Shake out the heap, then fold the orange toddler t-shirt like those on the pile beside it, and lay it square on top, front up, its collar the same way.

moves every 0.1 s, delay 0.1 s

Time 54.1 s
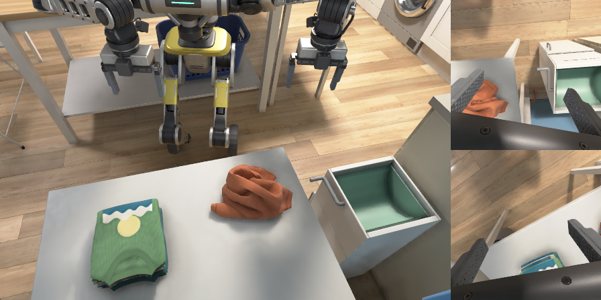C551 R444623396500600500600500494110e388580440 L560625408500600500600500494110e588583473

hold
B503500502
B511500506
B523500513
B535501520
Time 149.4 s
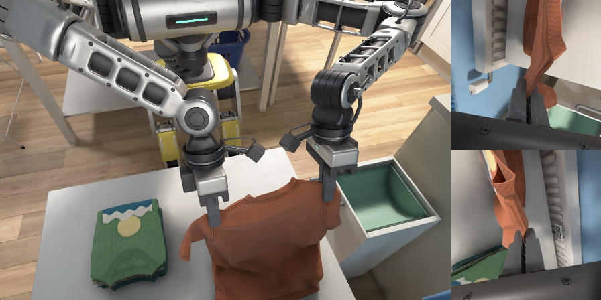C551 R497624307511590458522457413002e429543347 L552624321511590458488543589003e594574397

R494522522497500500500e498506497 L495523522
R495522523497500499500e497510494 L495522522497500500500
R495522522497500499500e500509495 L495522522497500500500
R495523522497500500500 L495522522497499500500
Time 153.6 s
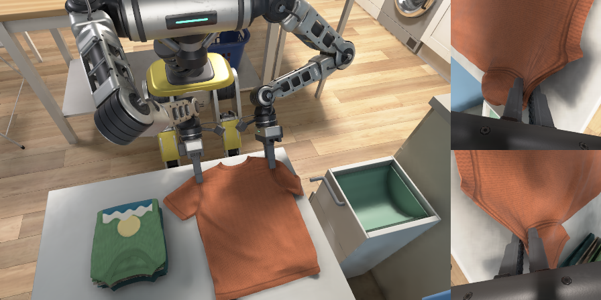C551 R483679362517574435518433428010e455593345 L538679376516574435482567572020e589626450

R500498501501500501500 L500498501502502499500
R499499503502500501500 L500498502503501499500e499502504
R499499504504500501503 L499498504504501500503e498502505
R498499507506500501500 L497500507505501501500e498502505
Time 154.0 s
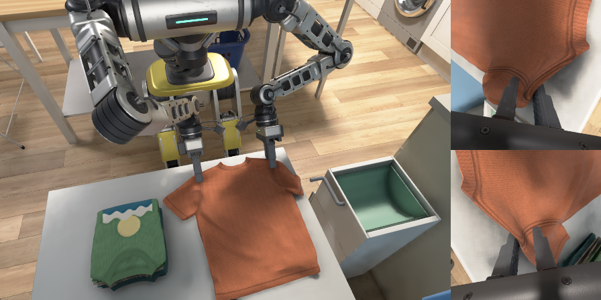C551 R483678363516576438519436426023e454592344 L538678377516577438485564575023e589626452

R498500509507500502500 L498501509507501501500e498501504
R497500511509500502500 L498500511509501501500e497502504
R497501512510500502500 L497500512510501502500e496503505
R497501512510500502500 L496501512510501502500
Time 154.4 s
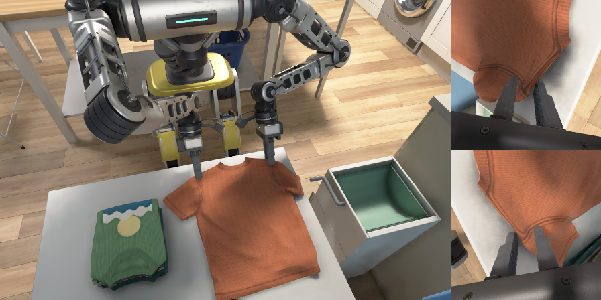C551 R482678367514584447521445419023e452590343 L537678381513583446485555582023e587627453

R498500511511500503503 L497501511511501502503
R498500509511500503500 L498500509511502502500
R498500506511500503504 L499499506511502502500
R499498504511500503500 L500498504512502501500
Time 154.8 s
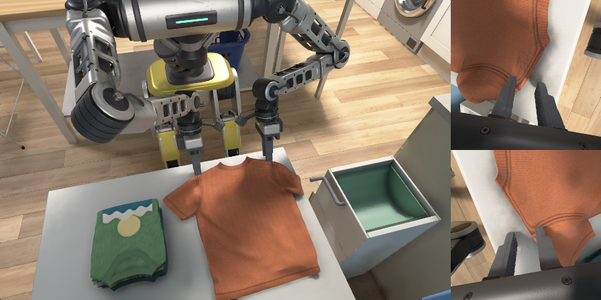C551 R481678372510591460522459412027e448588341 L536678386509591460485541590026e587628453

R500496502512500503500 L499497503513503501500
R500494502514500503500 L499495503514504502500
R499492502514500503500 L500493502515505502503
R499491502514500503503 L500491501514506502500
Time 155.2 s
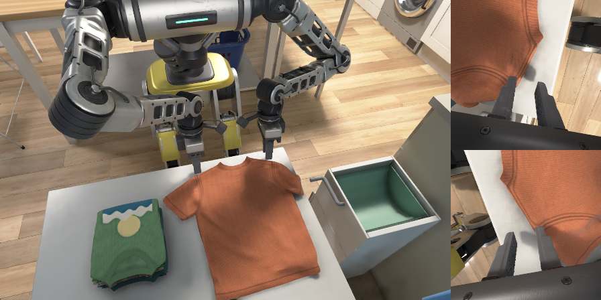C551 R481676373505597478524478406027e441582339 L535676387506597478489522597026e587629447

R500490501513500503500e488483499 L499490501513506503500
R501490500510500502500 L500489500510507502500e501499483
R500491500507500501500 L500489499507508501500e502497485
R499492499504499501500 L499490496503509500500
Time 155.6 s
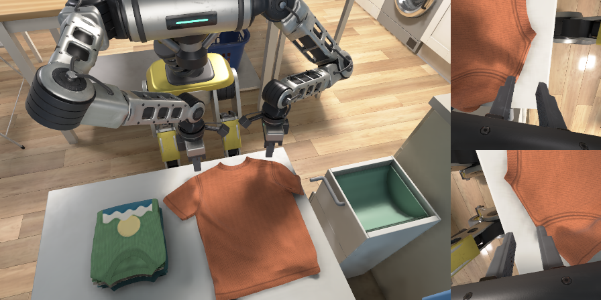C551 R481672373501600495525495403030e435576338 L535672387501600494499506600029e587630439

R499492498 L498491492501509500500
R498492498500498500503 L497490486500510500500
R496493499501497500500 L496489481500512499500e499497475
R494493498501497500500 L494489477499514499500e502490468
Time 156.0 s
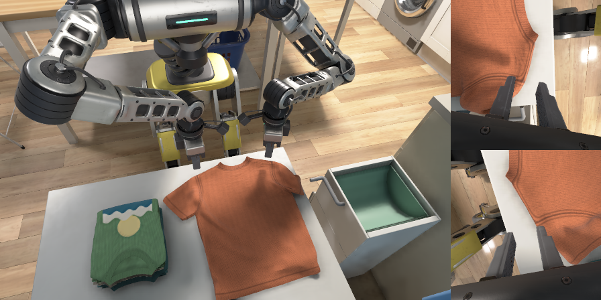C551 R480668373501600497527497404033e433572338 L534667383500600496513504599029e587630433

R494493497501496501500 L493489474499514499503e503485464
R493493497500495501500 L491489471499514499500e501484462
R492492497500494500500 L490488469499515499500e497486464
R491492497501494500500 L490489469499516500500e495484465
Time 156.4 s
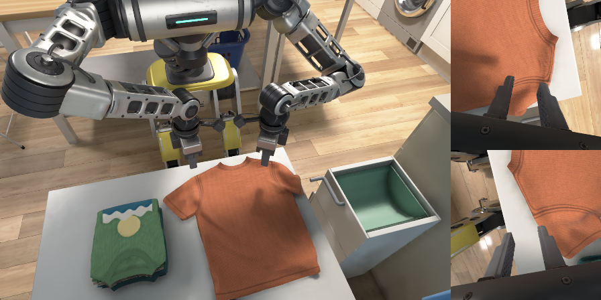C551 R477665371500600498533498406033e430569338 L531663371502600495534504594032e587625418

R491493497501494500503 L489490469499515500500e494486468
R491493497500493500500 L490491470499515499500
R490493497500493500500 L489492471499515499500
R490493496500493501500 L488494471499514499500
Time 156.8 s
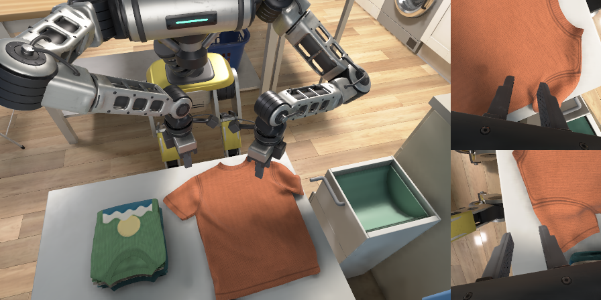C551 R473662370501600499542499409036e425565338 L527659358501600494555505584032e585619404

R490494496500493501500 L487494470498514498500
R490494496500493500500 L484494468498516498500
R489494497501493500500e482498502 L482494466498517498500
R490494497501493500500e481502502 L480494465498517498500
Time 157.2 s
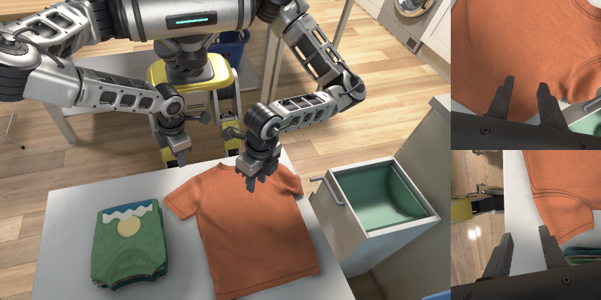C551 R469659368500600499552499414036e419562339 L521656345502600491572504569032e578617393

R491495497500493500500e482503502 L480494464497517498500
R491496497500494500500e483503502 L479495464497517498500
R492496497500494500503e484501502 L479495465498517497500
R492496498500495500500e488500503 L480495467498516497500
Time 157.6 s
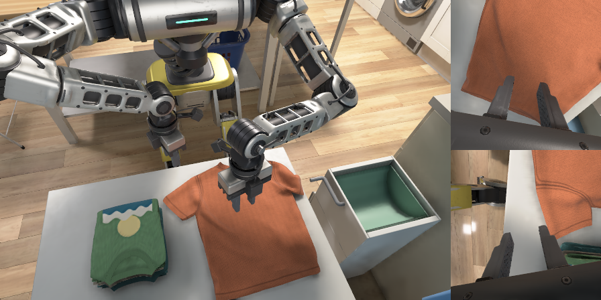C551 R465657367500600500560500420036e411563340 L513654329503599488587503549032e568613382

R493497498500496501500 L482496470497514498500
R495497498500496501500 L485497475497512498500
R496498498500497500500 L487497479498510498500
R496498499500498500500 L490497485499507499500
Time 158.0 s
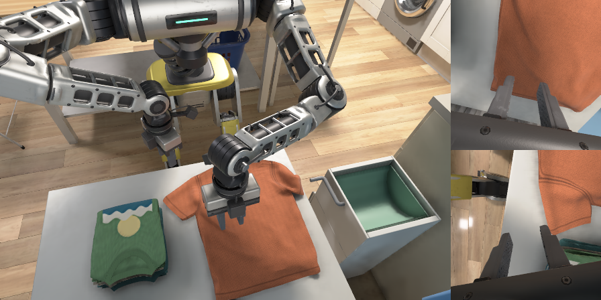C551 R462656366500600500565500424039e407562341 L506652317504599484595501530032e557608375

L494499491499504499500
R499500500500499500500 L498500495
R500500500
hold
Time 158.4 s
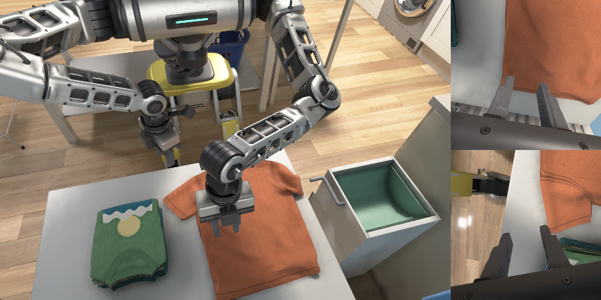C551 R461655366500600500566500425039e406562341 L503652313504598483597500525032e553606372

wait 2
B501500500
B503500500
L500500500 B506500500
B509500500
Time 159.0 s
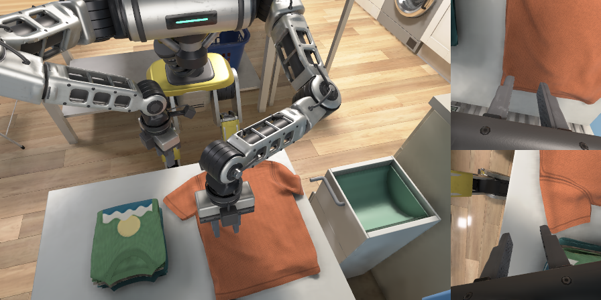C551 R462655366500600500566500425039e406561341 L503652313504598483597500525032e553606372

B510500500
B509500500
B507500500
B504500500
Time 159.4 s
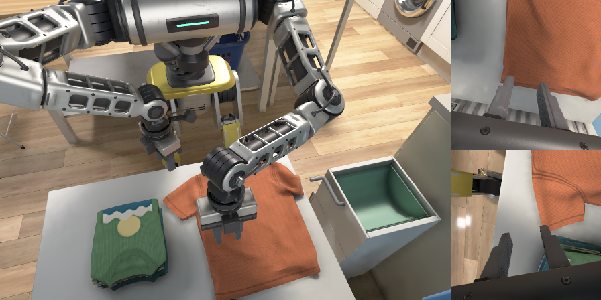C551 R463655362500600500566500425039e407561337 L504652309504598483597500525032e554606368

hold
hold
hold
hold
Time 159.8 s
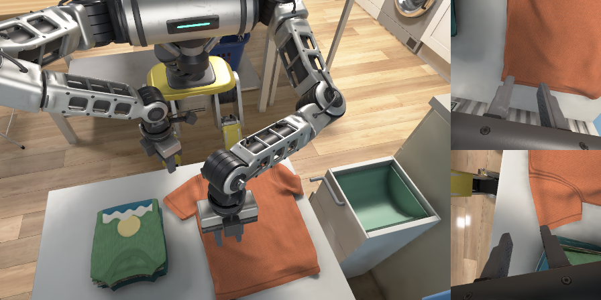C551 R463655361500600500566500425039e407561336 L505652308504598483597500525032e554606367

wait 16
R500505500e500505500 L500505500e500505500
R500513500e500513500 L500513500e500513500
R500520500e500520500 L500521500e500520500
R500525500e501524499 L500525500e500523500
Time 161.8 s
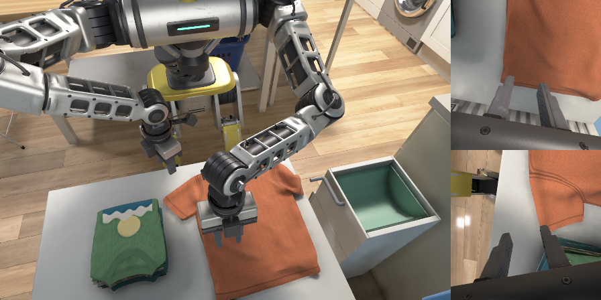C551 R463658361500600500566500425039e407564336 L505654308504598483597500525032e554608367

R500527500e501526499 L500526500e500524501
R500525500e501524499 L500525500e500524501
R500521500e500521500 L500521500e500522500
R500519500e499519501 L500518500e500520500
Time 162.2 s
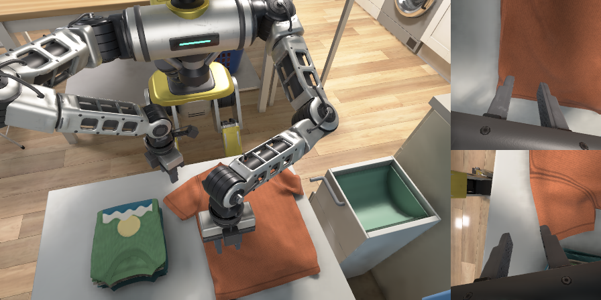C551 R463669361500600500566500425039e408575336 L505665308504598483597500525032e554618367

R500514500e498516502 L500514500e500517499
Le500510499
R500501500
hold
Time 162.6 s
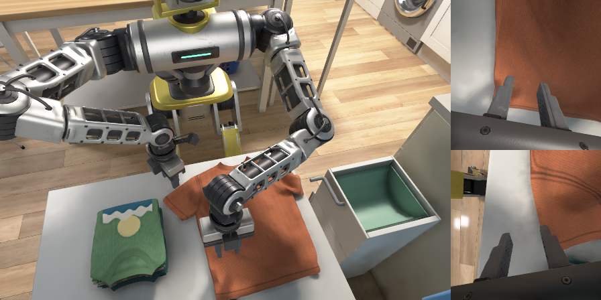C551 R463675361500600500566500425039e407581336 L505671308504598483597500525032e554626367

hold
hold
L499501498
R501501498 L499501495499501500500
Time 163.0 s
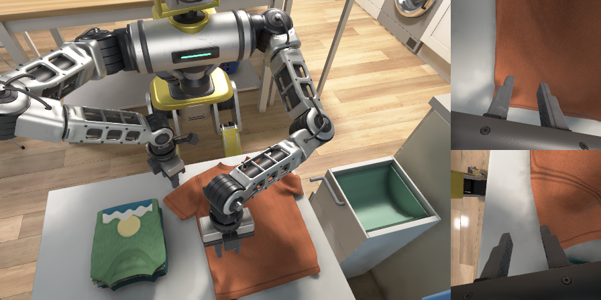C551 R463675361500600500566500425039e407581336 L505671308504598483597500525032e554625367

R501501496 L498501491497502500500
R501501495e496506500 L497502488497502499500
R502501494e493510499 L495502485496502499500
R502501493500499500500e493508499 L494502482496503499500
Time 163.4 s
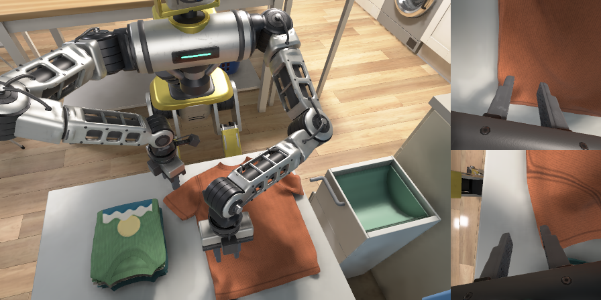C551 R463675359500600500566500425039e406582336 L504672305504598480597500523032e552625366

R502501492e497505500 L495503481495503499500
R502501493 L495503481495503499500
R502501493 L495503481495503499500
R502502492 L495503482495503499500
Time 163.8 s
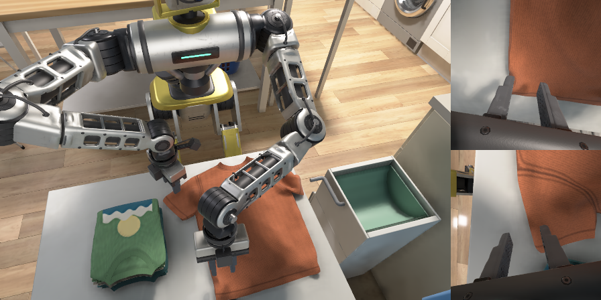C551 R464675356500600500567500426039e405585336 L502673297505596474598500519032e548624365

R502502493 L496504484496502499500
R502502494 L497504486496502499500
R501502496 L497504490
R501503498500499500500 L498504493498501500500
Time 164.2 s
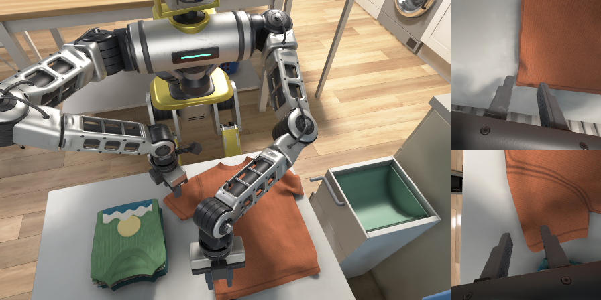C551 R465676353500600500567500426039e405585336 L500674290505594468599500515032e543623364

R500504499 L499505497
R500504500 L499507499
R500506500 L500508500
R500507500 L500508500
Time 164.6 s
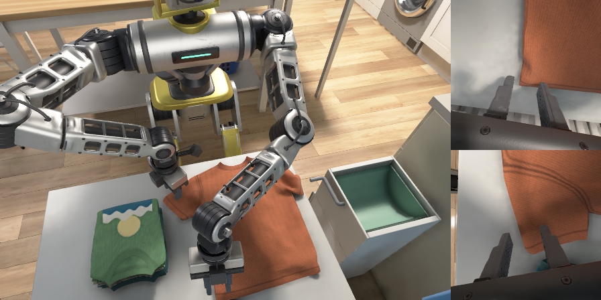C551 R465677353500600500567500426039e405586336 L500676288505594466599500515032e541624364

R500507500 L500508500
R500507500 L500507500
R500506500 L500506500
R500504500 L500504500
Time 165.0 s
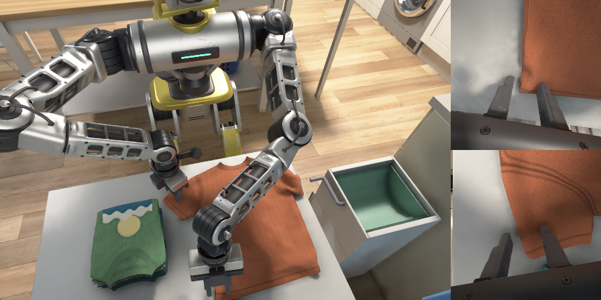C551 R465680353500600500567500426039e406588335 L499680288505594466599500515032e540625364

L500502500
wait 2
R500502500 L500502500
R500503500500500500492 L500503500500500500496
R501503499 L501504501
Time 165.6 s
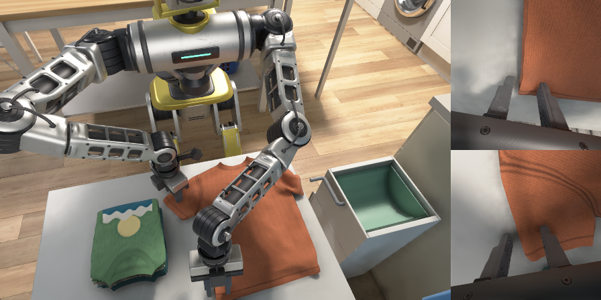C551 R465681353500600500567500426039e406589335 L499681288505594466599500515032e540626364

R502503498501500500487 L502504501500500500493
R502503498 L503503501
R501503498500500501491 L503504500501500500493
R502503497500500501500 L504504500
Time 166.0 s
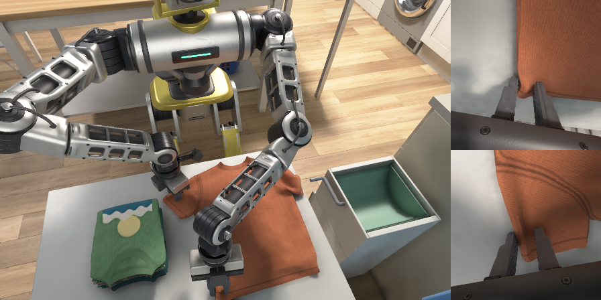C551 R466681352500600500567500426023e407589335 L500681288506594465599499514021e541626364

R501503498501500500495 L503503500501500500495
R502503497 L504503500
R501503498500500500497 L503504500500500500497
R502503497 L504504501
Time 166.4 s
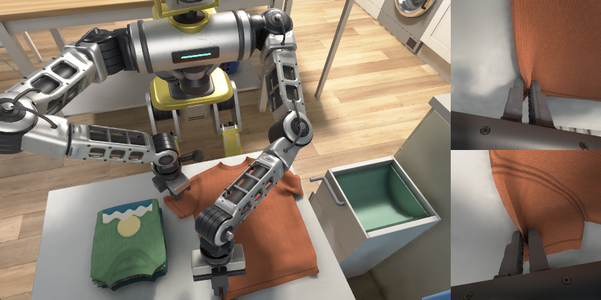C551 R467681351500600500567500426009e407589335 L501681288506594466599499514009e541626364

R502503498500500501503 L504504501500500500503
R501503498
hold
R500503499501500500495 L502504500501499500495
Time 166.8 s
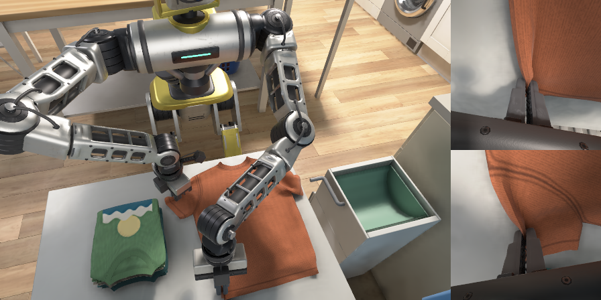C551 R467681351500600500567500426004e408589334 L501681289505594465599500514004e543626365

hold
R500503499500501500500 L502504500
hold
R500503499500500500500
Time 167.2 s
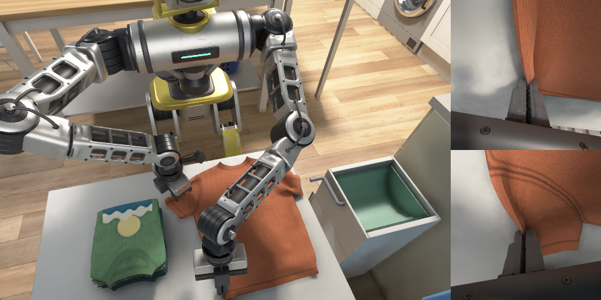C551 R467681351500600500567500426003e408589334 L502681289505594466599500514003e542626365

hold
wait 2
R501500499500499500500 L503502500501500501500
R502497500500497500500 L503500500500500502500
R504491501500495500500 L503498500500500503500
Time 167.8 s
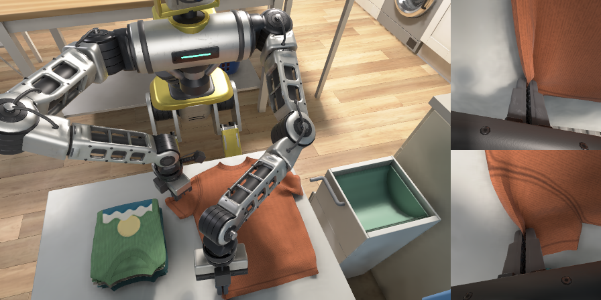C551 R467681351500600500568500427003e408589334 L502681289504594466599501514003e543626365

R505486501500494500500 L502495500500500504500
R505485501500493500500e503487501 L502493500500500505500
R506486502500491500500 L502493500500500506500
R507488502500490500500 L502494501500500506500
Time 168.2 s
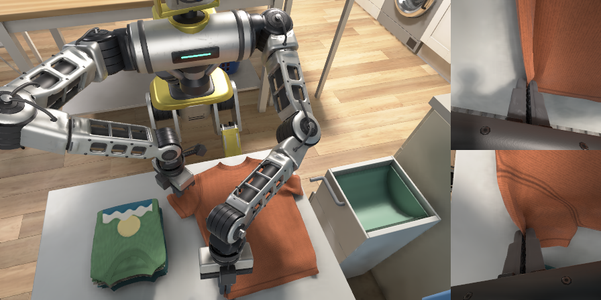C551 R469676351500600500575500434003e409585335 L503678289498594466599507514003e546626365

R507489502501490500500 L503495501500500506500
R507490502501489501500 L503495501500500506500
R508490502500488500500 L504496501500500507500
R510491502500487500500 L504496501500500508500
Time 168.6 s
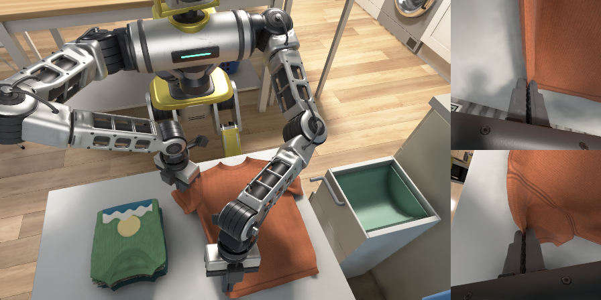C551 R472671352500600500584500446003e411582335 L504676289490593466598516514003e551627367

R510491502500486500500 L505496500499500508500e515501504
R511491502500486500500 L504496501499501508500
R511492503500486500500 L505497501500501508500
R512493503500485500500 L504497501500501508500
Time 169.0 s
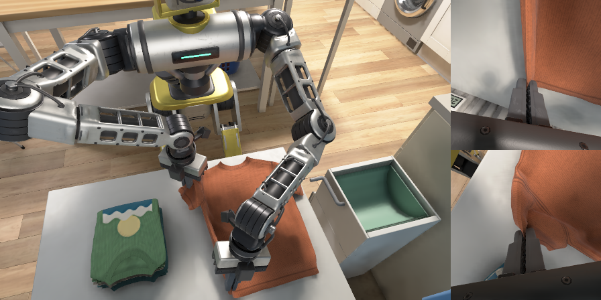C551 R477667353500600500593500464003e414580335 L506674290479591465595527513003e556628369

R512495503500485500500 L505499501500500508500
R513496503500485500500e513497499 L505499501500500509500
R513496504500485500500e515495500 L504499501500500510500
R514496504500485500500e515496500 L505499501500500510500
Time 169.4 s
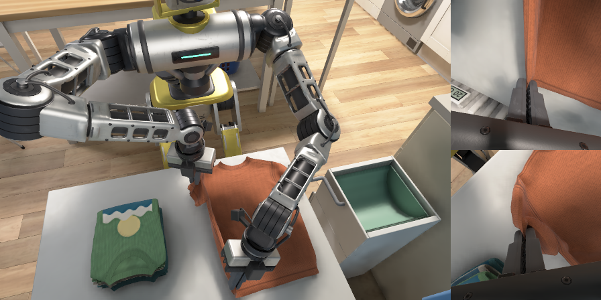C551 R482665355500600500599500486003e419579335 L508674290468588465591539513003e561630372

R515496503500485500500e514500499 L505499501500500510500
R516497503500485500500 L506499501500499510500
R516498504500484500500 L505500501501499510500
R516498504500484500500 L505500501500500509500
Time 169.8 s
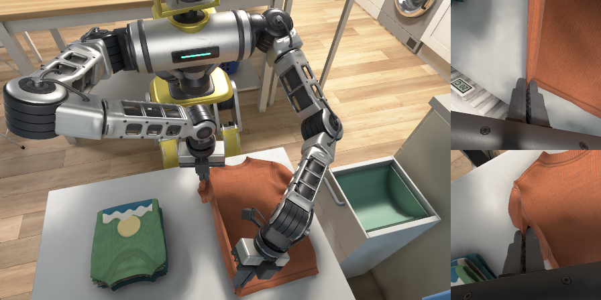C551 R489663356500600500600500508003e426578334 L510673291455582465584552513003e564633375

R515499504500485500500 L504500501500501509500
R515500504500485499500 L504499501499501508500
R515501503500484499500 L504500501499501508500
R514502503499484500500 L504501501499501508500
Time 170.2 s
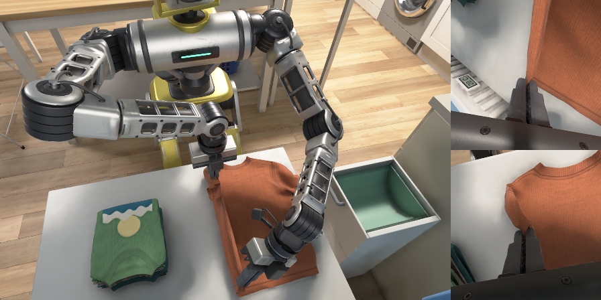C551 R495663358500600500595500531003e432580334 L512673291445576465578562512003e566636378

R514504503499485500500 L505502501499501507500
R515505504499485500500 L504502501499501507500
R515505503498484500500 L504502501499501507500
R514505503498484499500 L504503501499501507500
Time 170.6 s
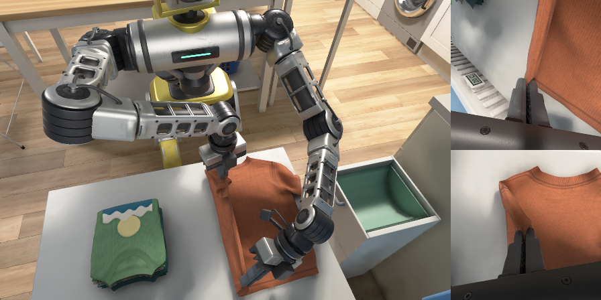C551 R501664359500600498586501551003e439582335 L514674292437569465570570510003e567639380

R513506503498485499500 L504503501499501506500
R512507503498486500500 L503503501499501505500
R512507502498486501500 L503502501500501505500
R512507502498486501500 L503502500500501505500
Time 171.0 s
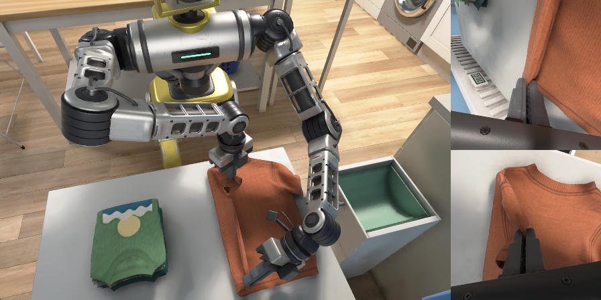C551 R507667361501600495572502569003e445584336 L515675292431563465564576508003e567641382

R511507503497486500500 L503502501499501504500
R511508503497486501500e515500505 L503503501499500504500
R512510502497486502500 L503502501500500504500
R511510502497486503500 L503503501500501503500
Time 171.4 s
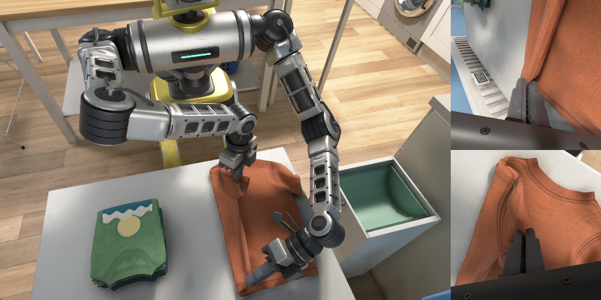C551 R512670362501600492557506582003e451585337 L517676292426558464559580507003e567642383

R510510502496486503500 L503502501500501503500
R509509502497487502500 L503502500499500503500
R508508502497490502500 L502501500499500503500
R505506501498493502500 L501502500
